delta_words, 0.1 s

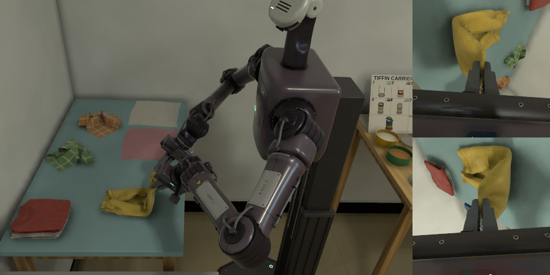R -136 872 1049, -65 69 -32, 74 68 -3, 4. L -133 871 956, -62 69 37, -73 -68 3, 4. Base. Camera 1868, 2 57 82, 100 -4 0

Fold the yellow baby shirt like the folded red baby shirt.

R left 18 up 4 away 1 tipright 6 close 4 L left 18 up 4 tipright 6 close 4 B500500500
